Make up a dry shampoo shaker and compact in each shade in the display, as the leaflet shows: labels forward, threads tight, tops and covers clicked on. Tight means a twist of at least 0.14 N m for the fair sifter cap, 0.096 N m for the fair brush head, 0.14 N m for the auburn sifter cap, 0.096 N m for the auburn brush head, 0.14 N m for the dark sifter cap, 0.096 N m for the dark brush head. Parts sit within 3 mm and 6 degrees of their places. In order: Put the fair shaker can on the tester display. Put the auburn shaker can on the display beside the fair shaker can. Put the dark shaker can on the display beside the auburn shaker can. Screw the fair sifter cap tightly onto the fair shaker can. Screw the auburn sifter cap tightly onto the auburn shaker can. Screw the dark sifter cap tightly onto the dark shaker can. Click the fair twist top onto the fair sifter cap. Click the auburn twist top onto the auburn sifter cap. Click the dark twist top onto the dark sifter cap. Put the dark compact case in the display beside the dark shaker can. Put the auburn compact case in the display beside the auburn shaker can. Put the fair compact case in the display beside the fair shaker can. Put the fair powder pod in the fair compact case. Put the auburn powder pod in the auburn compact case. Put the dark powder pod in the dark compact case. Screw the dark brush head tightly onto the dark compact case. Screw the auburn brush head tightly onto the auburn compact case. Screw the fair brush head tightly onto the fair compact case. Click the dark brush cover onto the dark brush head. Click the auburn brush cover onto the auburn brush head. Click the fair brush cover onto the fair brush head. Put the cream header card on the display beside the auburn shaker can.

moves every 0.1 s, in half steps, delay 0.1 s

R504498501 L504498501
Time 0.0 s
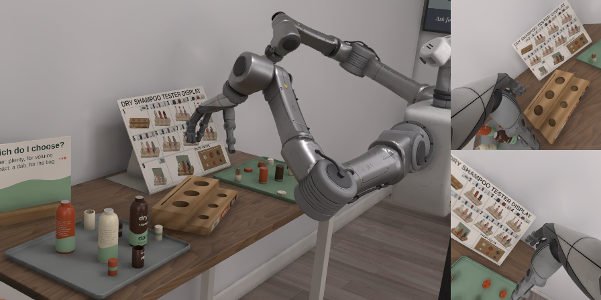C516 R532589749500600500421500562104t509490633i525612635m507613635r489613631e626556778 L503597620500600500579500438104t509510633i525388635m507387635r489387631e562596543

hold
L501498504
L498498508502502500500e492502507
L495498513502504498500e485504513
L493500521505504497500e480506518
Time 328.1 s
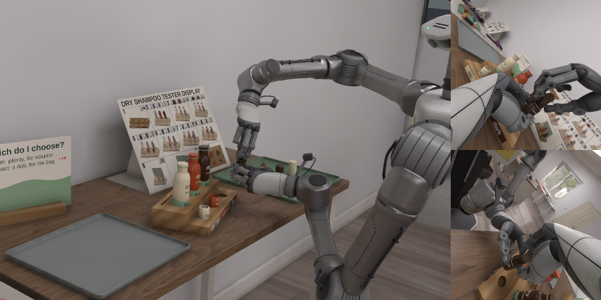C516 R523616665476596487520492402029t515528634i526573636m507573635r489544571e606559727 L524627663443502582582500557020t515468634i527432636m507431635r489453560e583664560

R498500498500418500500 Lt502463484
R500500498500438500500 Lt502463484
R502498498502468498500 Lt502463484
R502500498504490499500 Lt502463484
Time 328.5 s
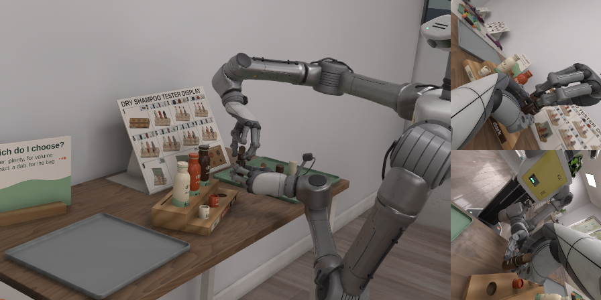C516 R523616664486595473571491430029t515528634i526573636m507573635r489544571e592565717 L524627663443502582582500557020t515468634i527432636m506431635r489453560e583664560

Lt502463484
Lt502463484
Lt502463484
Ri500498500m500499500 Lt502464484
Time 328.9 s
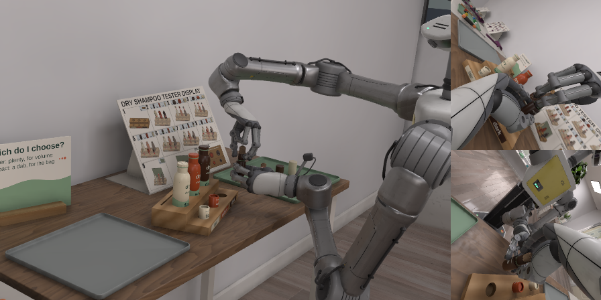C516 R523616664487596474574492433029t515528634i526573636m507573635r489544571e590565716 L524627663443502582582500557020t515468634i527432636m506431635r489453560e583664560

R502498500t501504500i500494500m500495500 Lt502464484
R505498503t501507500i500491500m500492500e498498500 Lt502463484
Rt502510501i500494500m500490500e498498500 Lt502463484
Ri499494500m500495500 Lt502463484e497502503
Rt500501499i499497499m499499499e493498494 Lt502463484
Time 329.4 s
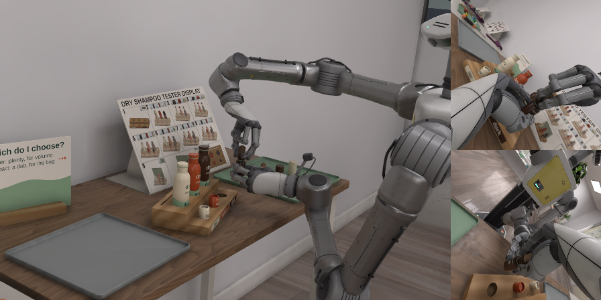C516 R524616665487596474574492433016t516534634i526566636m507566636r489544571e591564716 L524627663443502582582500557020t515468634i527432636m506432635r489453560e583663559

R500498498t501508496i499494498m499495497r500500498 Lt502463484
Rt501516493i498491496m499491495r500500497 Lt502463484
Rt501514495i499493497m500493497r500500497 Lt502463484
Rt501514496i499493498r500500497 Lt502463484
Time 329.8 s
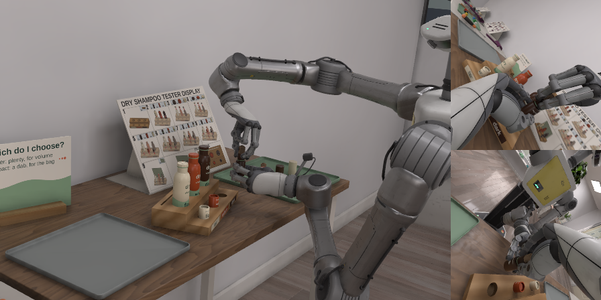C516 R524616665487596474574492433013t516535634i526563635m507565635r489544569e591564716 L524627663443502582582500557020t515468634i527432636m506431635r489453560e583664560

R500498498500502500500t501513496m500493498r500500497 Lt502463484
R503498497500520500500t500513496r500500497 Lt502463484
R505498495500546500500t500513496r500500497 Lt502463484
R507498495500572500500t500514496i498492498m499492497r500501497 Lt502464484
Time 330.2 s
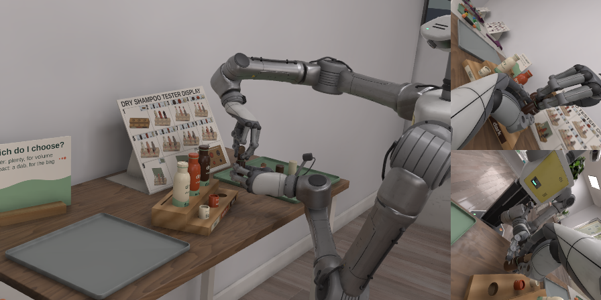C516 R523617665485596476567492426013t516535634i526563635m507565635r489544565e592564717 L524627663443502582582500557020t515468634i527432636m506431635r489453560e583664560

R507498495500590502500t501516495i498491497m499492496r500501497e584476557 Lt502464484
R505498495500598502500t501519494m499491496r500501497 Lt502464484
R504498493500600502500t501520493i498490496r500501498e580446538 Lt502463484i496521492
R502498492500588502500t501520493m500491496r500501498e561440522 Lt502463484
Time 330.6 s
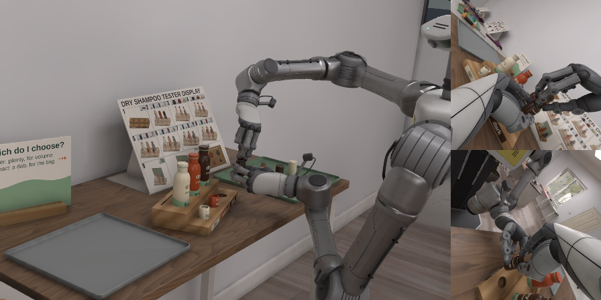C516 R524617665474596491510493401012t516536634i526563635m506564635r489545562e607559728 L524627663444502582583500556020t516468634i527432636m506431635r489453560e583664560

R502496492499570504500t501519493r500501499e541438507 Lt502463484
R501498494499560504500t501519493e524430493 Lt501463484
R501498494499558504500t500519494 Lt501464484
R502496492499554504500t500519494e506464491 Lt501464485
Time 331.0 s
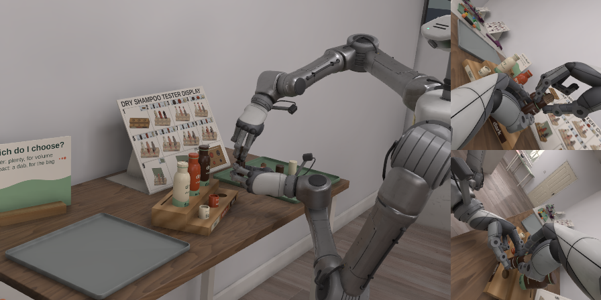C516 R523617665473596505460493409012t516536634i526563635m506564635r489546560e616545730 L524627663443502582582500557020t516468634i527432636m506431635r489453560e583664560

R504498491500550502500t500519494e505514507 Lt501464485
R502500492500550502500t500519493e500550516 Lt501464485
R499500494500564502500t500519493e489566514 Lt501464485
R497500493500582502500t500519493 Lt501464485
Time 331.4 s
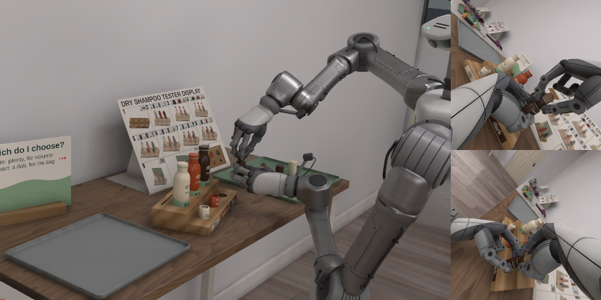C516 R524617664476596514429493430012t516536634i526563635m506564635r489546560e618544730 L524627663443502582582500557020t515468634i527432636m506431635r489453560e583664560

R496498491502596502500t500519493 Lt501464485
R494498490502600502500t500519493e417522459 Lt501464485m500517492
R493498492502600502500t500519493e406502442 Lt501464485
R493498494502602500500t500519493e399496428 Lt501465485
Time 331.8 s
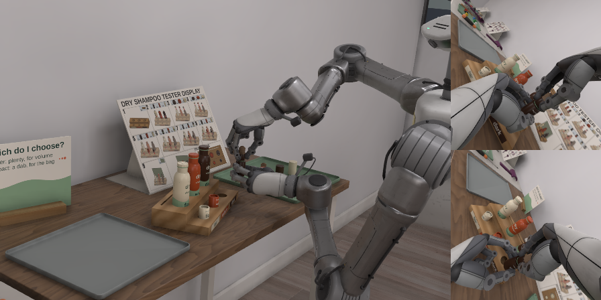C516 R523617664489596525401492490012t516536634i526562635m506564635r489546560e607553727 L524627663443502582582500557020t516468634i527432636m507431635r489453560e583664560

R495498495504594499500t500519493e406496426 Lt501465485i495520492
R497498495504580499500t500519493 Lt501465485
R499498496504554499500t500519493 Lt501465485i496520492
R501498496504526499500t499519493 L502498498500500500500t501464484i497521492
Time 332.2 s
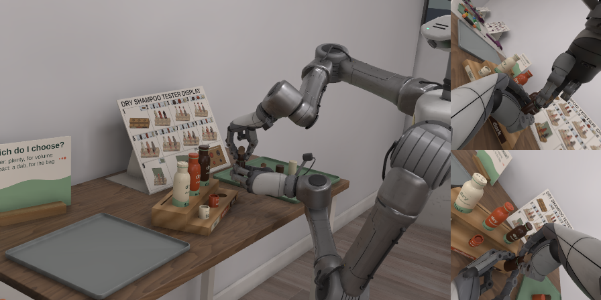C516 R523617664506596527413492549011t516536633i526562635m506564635r489546560e590552714 L524627663443502582582500557020t516468634i525432636m508431635r489453560e583664560

R502498498t499519494 Lt501463484m498518492
Rt499519494 Lt501463483
Rt499516495i498493498m500492497 L502498498t501462483i498522491
Rt498513496i498494498m500494497r500501500 Lt501462483m498518491
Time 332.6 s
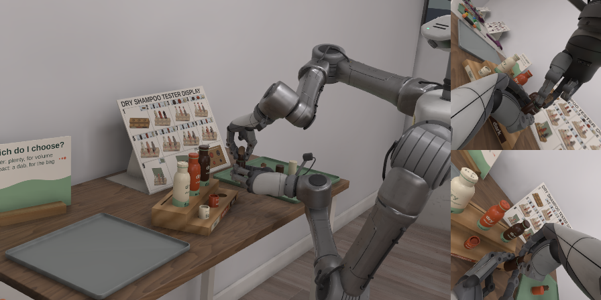C516 R523617664508596527417491554012t516536634i526562635m506564635r489546560e587553711 L524627663443502582582500557020t516468634i524432636m508432635r489453560e583664560

Rt499510497i498495499m500495498 Lt501462483
Rt499503499i500498499m500498499r499500500 Lt501463483
R500498498500502500500t500500499i501500500m500500499r500499500 Lt501463484i496521492
Rt500499500m500501500 Lt501463484
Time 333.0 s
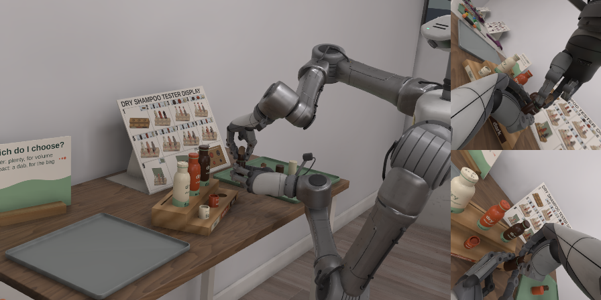C516 R523617664508596528417491554013t516534634i526563635m507565635r489547560e587553710 L524627663443502582582500557020t516468634i526432636m507432635r489453560e583664560

R500498498500500500500i500501500 Lt501462483
Ri499501500m500501500 Lt501462483
R502498498t500498500i499504500m500503500 Lt501462483
Rt499493500i500510500m500508500r500499503 Lt501462483i497522491
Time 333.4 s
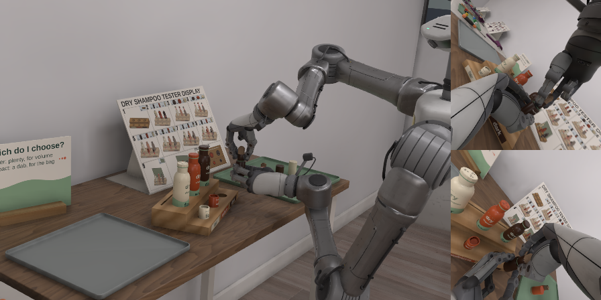C516 R523617664508596527417492555016t516533634i527564636m507567636r489546560e587553710 L524627663443502582582500557020t516468634i525432636m506432635r489453560e583664560

R503498497500496500500i499510499r500499506 Lt501462483
R503498497500474500500t499497500i499506500m500504500r500499506 Lt501462482
R504498499500448500500i499501500r500499506 Lt501461482m499519491
R508498500500424500500r500499505e567500560 Lt501461482i498523491
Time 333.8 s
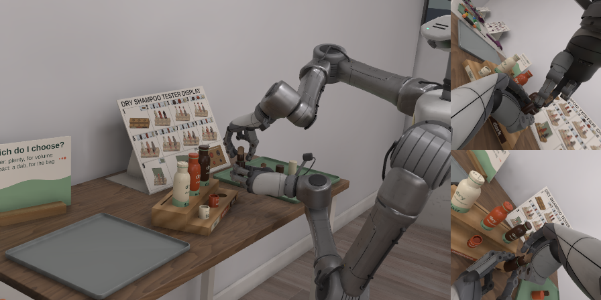C516 R523616663505596528411492544031t515527634i525574635m507574636r489545566e588553712 L524627662443502582582500557020t516468634i524432636m506432635r489453560e583664560

R510500500500408500500r500499504e587500570 Lt501460482
R510498500500400500500e597504571 Lt501460482
R508500502498398500500e597504562 Lt500460482
R505498503498398500500e588490548 Lt500461482i497522491
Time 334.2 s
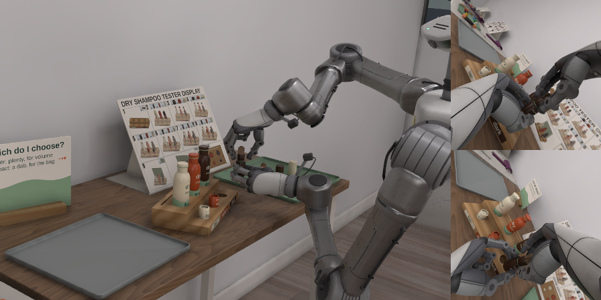C516 R524617663488595527402493481029t515528634i525573635m507574636r489543571e603552724 L524627663443502582582500557020t516468634i525432636m506432635r489453560e583664560

R505498503496402499500 Lt500462482
R503496503496422501500e543452510 Lt500462483m500518491
R502496502495442503500 Lt499462482
R502496500498452502500 Lt500461482
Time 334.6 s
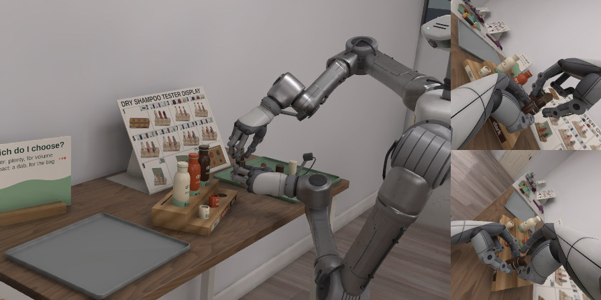C516 R524617664475596514432493427029t515528634i525573635m507574636r489543571e617547731 L524627663443502582582500557020t516468634i524432636m506432635r489453560e583664560

R500496502498456500500e490436473 Lt499461482
R498496502500458500500e484472482 Lt499460482i498523491m500519491
R500498500500454500500e488536508 Lt499460482
R504500499500450498500 Lt499460482
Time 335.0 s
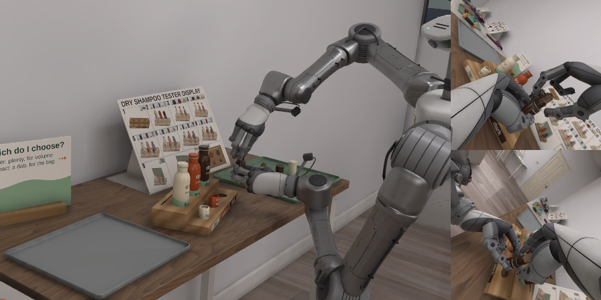C516 R523617664471596505458492410029t515528634i525573635m507574636r489543571e617537727 L524627662443502582582500557020t516468634i524432636m507432635r489453560e583664560

R504498501500448498500 Lt499461482i498522491m499518491
R502498500500436498500 Lt498462483m499518492
R500498498500416498500 Lt498462483i497521492
R498498500500402498500e420572466 Lt498462483i496520492m498517492
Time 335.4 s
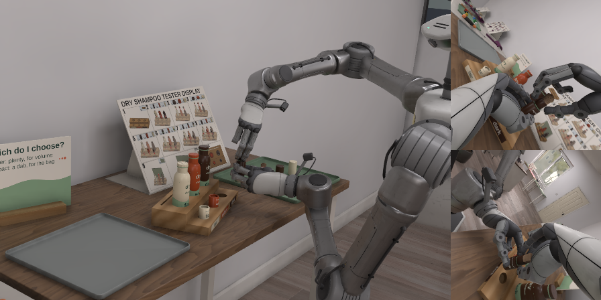C516 R524616665471596493499492400029t515528634i525573635m507574636r489543571e613551730 L524627663443502582582500557020t515468634i527432635m508432635r489453560e583664560

R496500501500400498500 Lt498463484
R498500500501408496500e404530436 Lt498464484
R500500500503422497500 Lt498464484
R500498498502446498500 Lt498463484
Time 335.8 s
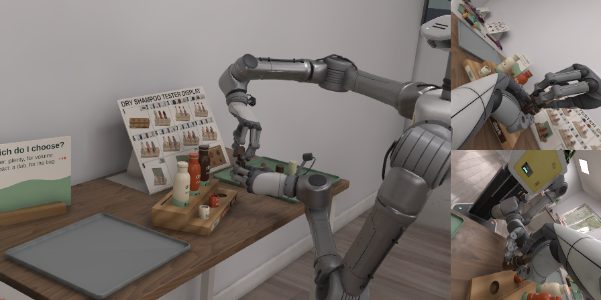C516 R523616665482595475562491422029t515528634i525573635m507574636r489543571e597562721 L524627663443502582582500557020t515468634i525432636m507432635r489453560e583664560

Lt498463484
R502500500505494497500 Lt498462483m499518492
Lt498462483
Lt498463483
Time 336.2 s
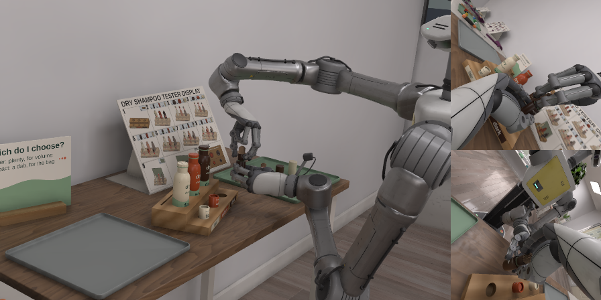C516 R523616665487595473574491434029t515528634i525573635m507574636r489543571e590563716 L524627663443502582582500557020t515468634i525432636m508432635r489453560e583664560

Rt500499500m500499500 Lt498463484m498517492
R502498498t500503500i500497500m500496500 Lt498463484
R503498503t501506500i500493500m500492500 Lt498463484
R503498503t501509500i500491500m500490499 Lt498463484i497520493
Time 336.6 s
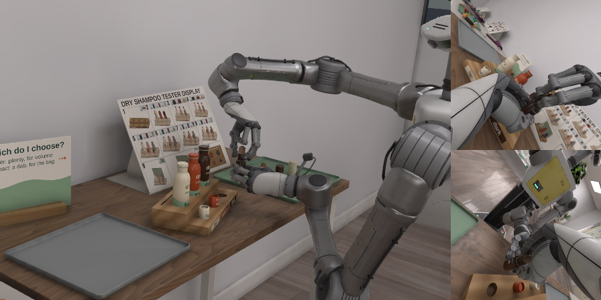C516 R523617665488596474574491434026t515529634i525572635m507571636r489543571e590563715 L524627663443502582582500557020t515468634i525432635m508432635r489453560e583664560

Rt501509500i500495500m500494499 Lt498463484
R502498498t500503500i500495500m500499500 Lt497463484
Rt500504498i500498499m500497498 Lt497464484
Rt501515494i499492497m500491496r500500498 Lt497465485i498519493
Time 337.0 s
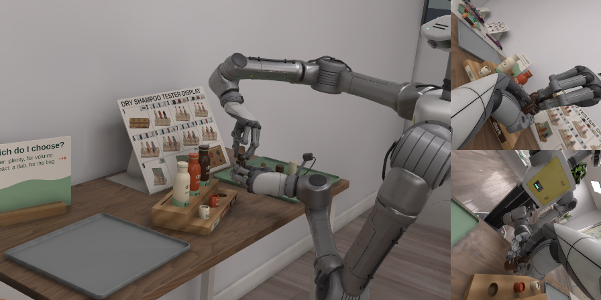C516 R524616666488596474574492433015t516534635i526565636m507566636r489543571e590563716 L524627663443502582582500557020t515468634i525432636m508432635r489453560e583664560

Rt502524491i498489496m499487494r500500497 Lt497465485
Rt501519494i498492497m499490496r500500497 Lt497465485m498516492
Rt501518494r500500497 Lt497466486i496518493
R503498497500516502500t501518494m500490496r500500497 Lt497467486
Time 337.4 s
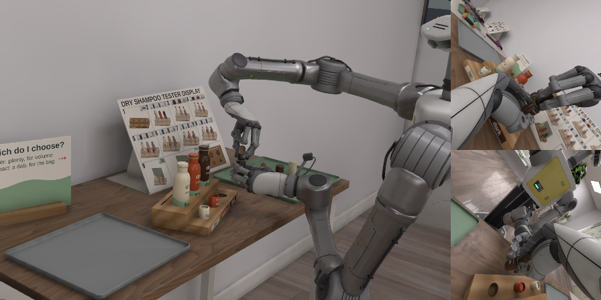C516 R524617666488596474574492433012t516536633i525564635m506565635r489543568e590563716 L524627663443502582582500557020t515468634i527432636m507431635r489453560e583664560

R503498495500542502500t501518494r500500497e534490530 Lt497467486m499516493
R505498495500568500500t501519493i499491497r500501497 Lt497465486
R507498495500586500500t502522492i499490497m500488495r500501497 Lt498463484i497519492m499517492
R508498493500598502500t502525490i498488496m500487494r500501497e585464552 Lt498462483i497520492m499518491
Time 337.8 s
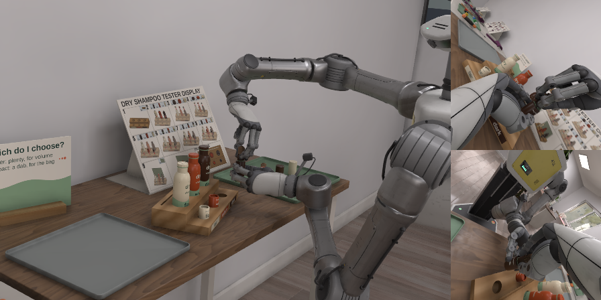C516 R524617665480596481547492412012t516536633i525564635m506565635r489544564e597561722 L524627663443502582582500557020t515468634i526432636m507432635r489453560e583664560

R506498493500602502500t502526489m499486493e585446541 Lt498462483
R504496493498590502500t502526489i498488495r500501498e565436523 Lt498461482i496521492
R502498492497570503500t502526490 Lt498461482
R499500494499560504500t502525490m500486494r500502499 Lt498462483i496520492
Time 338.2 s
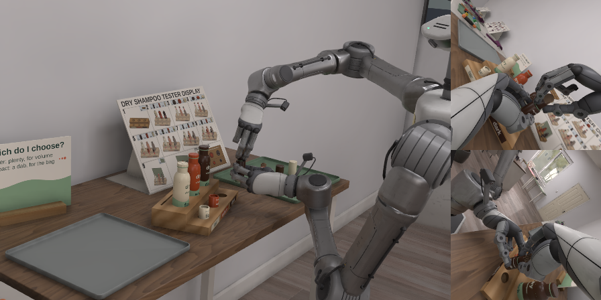C516 R524617665473596498483493402011t516537633i526564635m506564635r489545561e613550730 L524627663443502582582500557020t516468634i527432636m509432635r489453560e583664560

R499498494499554504500t502525490 Lt498462483
R502498492500550502500t502525490 Lt498462483
R504498491500548502500t502526490e508512508 Lt498462483
R502500492500548502500t501523491i497490496m499487494 Lt498462483
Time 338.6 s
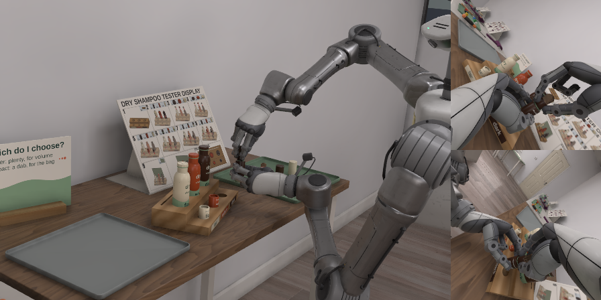C516 R524617665473596508448493415011t516536633i526563634m507564635r489547560e617537728 L524627663443502582582500557020t516468634i527432636m509431635r489453560e583664560

R499500496500548502500t502526490i497489496 Lt498462483
R497500493500562502500t502526490 Lt498462483
R496500491502584502500t502526490i498488496 Lt498462483
R494498490502598502500t501526490e432540475 Lt498462483
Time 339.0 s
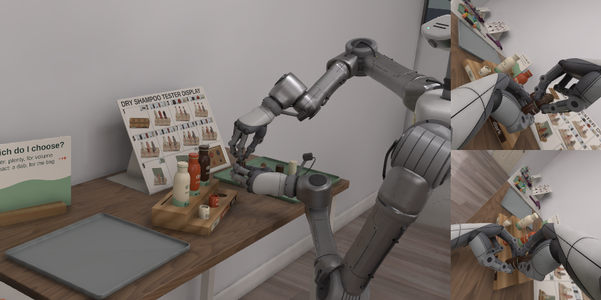C516 R524617664479596518418492443011t516537633i525563635m506564635r489547560e617548731 L524627663443502582582500557020t516468634i527432635m509431635r489453560e583664560

R493498492502600502500t501525489m500486493e414516454 Lt499462483
R491498494502602500500t501526489e403502439 Lt499462483
R493500496502602500500t501526489e399502428 Lt499462483
R495498497504588499500t501526490 Lt499462483
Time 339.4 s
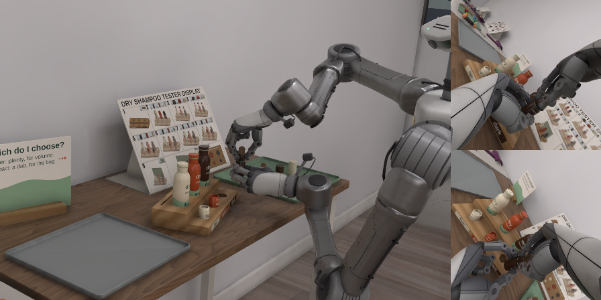C516 R523617664495596526401492511011t516536633i525563635m506564635r489547560e602553723 L524627663443502582582500557020t516468633i527432636m509431635r489453560e583664560

R497498495504568499500t501526490i498489496 Lt499462483m497519491
R499498496504546499500t501527489 Lt499462483i496521492
R500500498504528499500t501527489i498490496 Lt499462483m498520490
R502500500502514498500t501527489 Lt499462483
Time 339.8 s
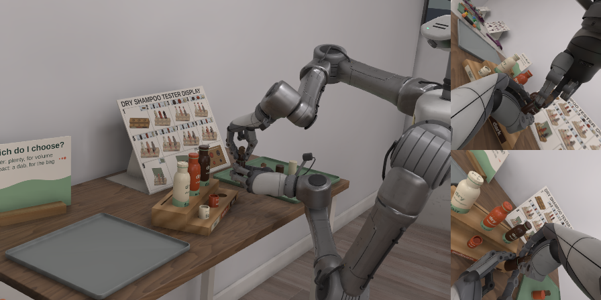C516 R523617663507596527415492551011t516536633i525561634m506565635r489547560e588553712 L524627663444502583583500556020t516468633i527432636m507431636r489453560e583664560

Rt501527489 Lt499462483m498520490
Rt501527489i498492497 Lt499463483i495521492
Rt501527489 Lt499463484
Rt501527489 Lt499463483
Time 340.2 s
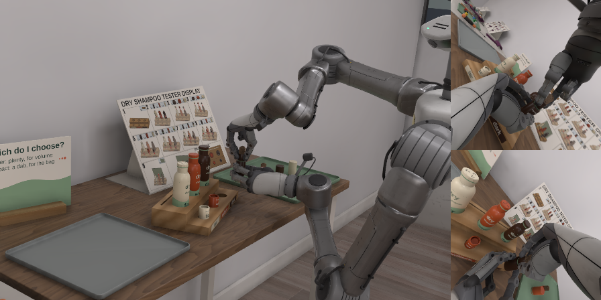C516 R523617663508596527416492554011t516536633i525561634m506565635r489547560e587553711 L524627663444502583583500556020t516468633i527432636m507431636r489453560e583664560

R502498498502502500500t500526489 Lt499462483
Rt500518494i499495498m500490496 Lt499462483
Rt500504499i500499500m500497499 Lt499462483
Rt500499500i500501500m500500499 Lt499462483
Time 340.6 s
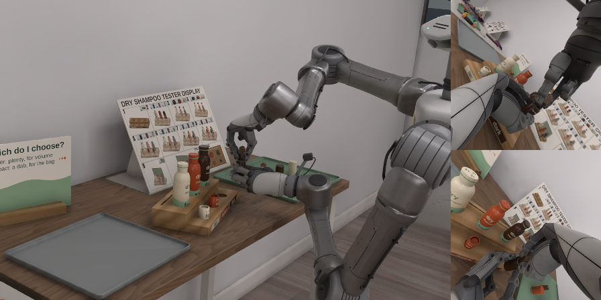C516 R523617664508596528417491555011t516536633i525561634m506565636r489547560e587553710 L524627663444502583583500556020t516468633i527432636m507431636r489453560e583664560

Rm500500499 Lt499462483
Rt500499500i500501500m500500499 Lt499462483m499520490
Ri500501500m500501500 Lt499461483
Rt499497500i500504500m500503500 Lt499461483
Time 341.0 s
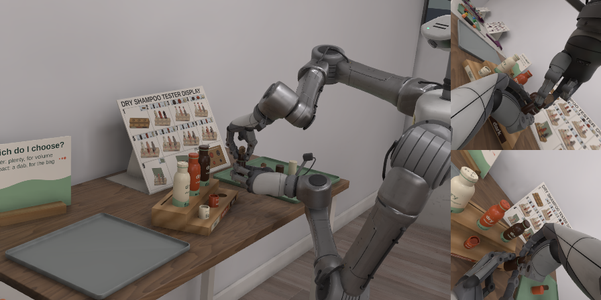C516 R523617664508596528417491555015t516534634i525563635m506567635r489547560e586553710 L524627663443502582582500557020t516468633i527432636m508431635r489453560e583664560

Rt499493500i500509500m500507500r500498504 Lt499462483
R502498498500492500500t499494500i500510500m501506500r500497507 Lt499462483
R502498498500468500500t499497500i500506501m501503500r500497507 Lt499462484
R504498499500442500500r500499506e549494546 Lt499462484
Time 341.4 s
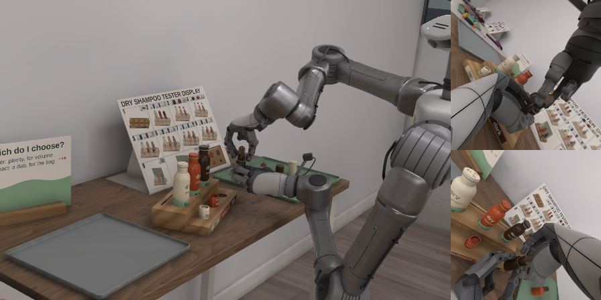C516 R523617663507596528414492551029t515528634i525572635m506574635r489544566e587553711 L524627662443502582582500557020t516468633i527432636m508431635r489453560e583664560

R508498500500418500500r500500504 Lt499462484
R510498500498404500500r500500503 Lt499462483m498519491
R510498502498398500500e601506572 Lt499462483i496520492
R507498504498400502500e596496558 Lt499463483
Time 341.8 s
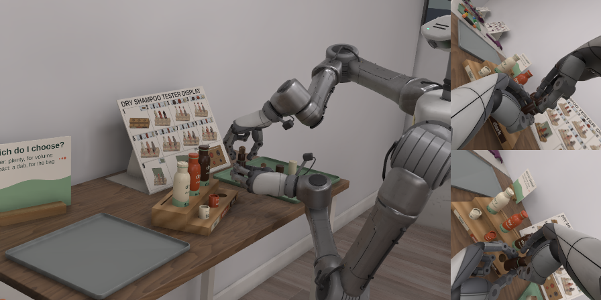C516 R523617663494596529400492503029t515528634i525573635m507573635r489544570e600553722 L524627663443502582582500557020t515468634i527432635m508431635r489453560e583664560

R505496503498412502500 Lt499463483m497518491
R503496503498432502500 Lt500463483
R500496500498464502500 Lt500462483m498519491
R500498498498488502500 Lt500461483i495521492m499520491
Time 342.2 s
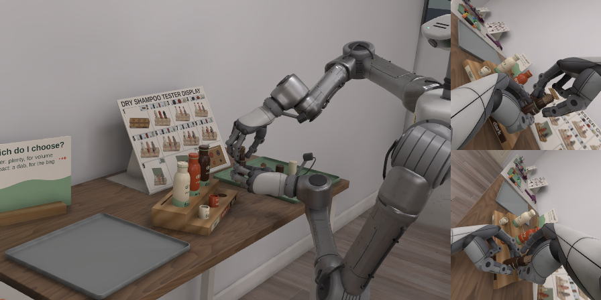C516 R524617664477596519419492442029t515528634i525573635m507573635r489543571e615551731 L524627663443502582582500557020t516468634i527432635m507431635r489453560e583664560

Lt500460482
Lt500461483m497519491
Rt500501500i500497500m500498500 Lt500461483
R502498498t501505501i500494500m500494500 Lt500462483
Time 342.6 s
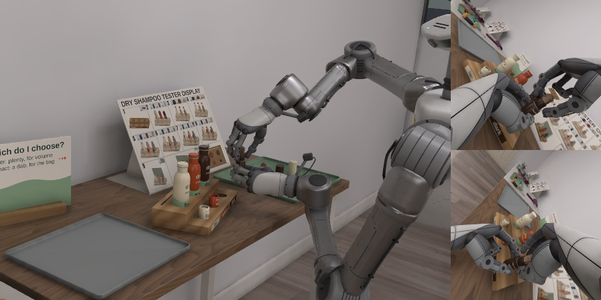C516 R524617664477596517420491440029t515528634i525573635m507573635r489543571e616550731 L524627663443502582582500557020t516468634i525432636m508432635r489453560e583664560

Rt501508501i500491500m500491500 Lt500461483
Rt502510500i500495500m500495500 Lt500461482i498522491
R500500498t501505500i500494500m500495500 Lt500461482m499520490
Rt500503499i500498499m500498499 Lt500461482
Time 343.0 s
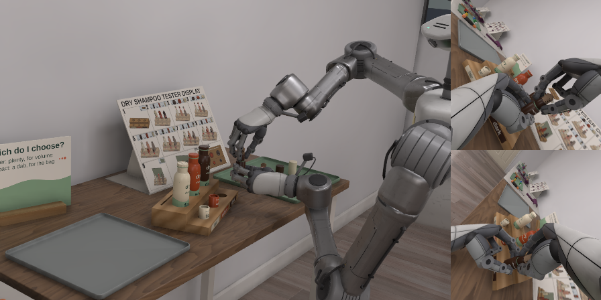C516 R524617664477596517420491441015t516534635i525565636m507567636r489543571e617550731 L524627663443502582582500557020t516468634i526432636m507432635r489453560e583664560

Rt501514495i499493497m500493497r500500498 Lt500461483i496521492
R500498498t503526490i498490496m499489495r500500497 Lt500461483m497519491
Rt503531487i498487495m499487494r500500497 Lt500462483i495520492
Rt503529488r500500497 Lt500463484
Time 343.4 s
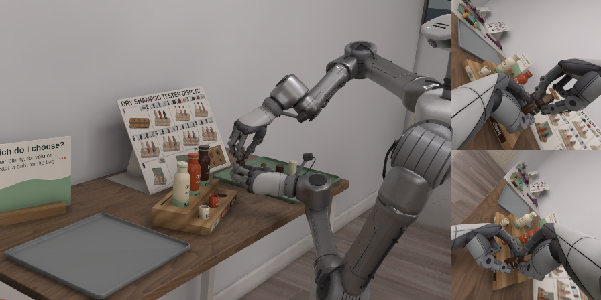C516 R524617664477596517420491440012t516536634i525564635m506565635r489544569e617550731 L524627663443502582582500557020t516468634i527432636m507432635r489453560e583664560

R501498496500510500500t503528489i498486495m500486494r500500497 Lt500462484
R499498494500538500500t503527489i497486495r500500497 Lt500461482i497522491m500520490
R498498491500566500500t503527489m500486493r500500497e453520481 Lt500460482
R496498491500580500500t503528489r500501497e434510467 Lt500461482
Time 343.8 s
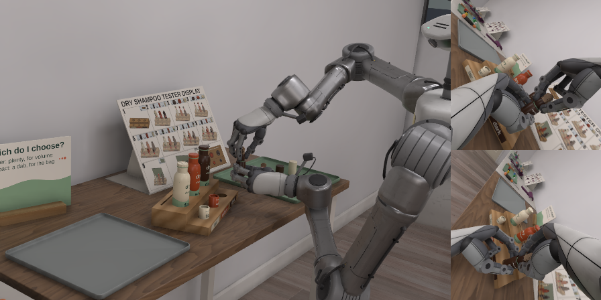C516 R524617664481596521411492455012t516536634i526563635m507565635r489544565e615552731 L524627663443502582582500557020t516468633i525432636m507432635r489453560e583664560

R496496491502580500500t503528488i497488495r500501497 Lt500461482
R495496493502574500500t503528488 Lt500461482
R497498495502564500500t503528488i498491496m498484492r500501498 Lt500461482
R499498496504544501500t502527489i498493497m498482491 Lt500461482
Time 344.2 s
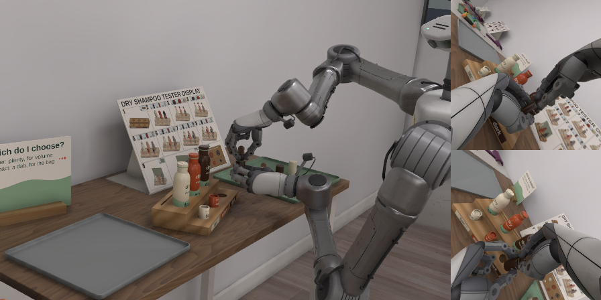C516 R523617664494596527401492507009t517538633i525559633m508567636r489545562e601554723 L524627663444502583583500556020t516468633i525432636m508432635r489453560e583664560

R501496496504524501500t502526489i498494498r500501499 Lt500461482
Rt502524490i499497499r500501499 Lt500461482
R502498500t501521491i500498499 Lt500461483i497521492
Rt501523491i500497499m499479490 Lt500461483
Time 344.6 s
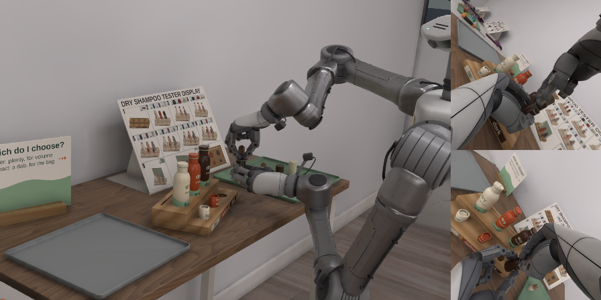C516 R523617663498596528403491522006t517540633i524557633m507568636r489546560e595554719 L524627663444502583583500556020t515468634i525432635m508432635r489453560e583664560

Rt501523490 Lt499462483i497520492m497519490
Rt500515495i499499500m499486494 Lt499463484m497518491
R500498498500502500500t500504499i499500500m499496499 Lt499463484i497519492
Rt500499500i500501500m499500500 Lt499462483
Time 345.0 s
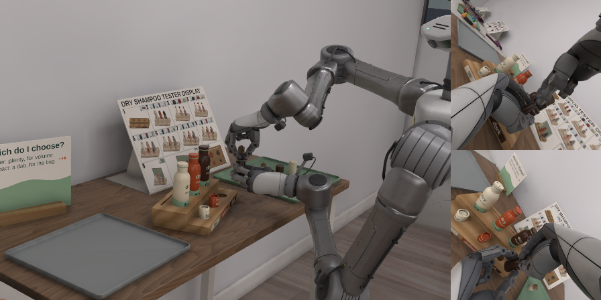C516 R523617663498596529403491523006t517540633i524556633m507568636r489546560e595554718 L524627663444502583583500556020t515469634i526433635m506432635r489453560e583664560

Lt499462483m500519491
Rt500499500i501502500m500500499 Lt499461483
Ri500502500m500500499 Lt499461483
Rt500497499i500505500m501503499 Lt499462483
